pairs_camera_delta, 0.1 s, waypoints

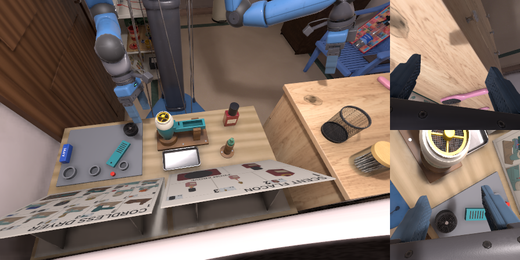R -194 -63 631, 20 75 63, -14 66 -74, 73. L 508 -251 638, 37 64 68, 53 -74 42, 94. Base. Camera 1461, 1 -51 -86

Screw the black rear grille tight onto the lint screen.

R: position x=-35 y=+15 z=+36 rotation rx=-1.5 ry=-28.2 rz=-19.7 | L: position x=+0 y=+0 z=+0 rotation rx=+0.1 ry=+0.4 rz=+0.5
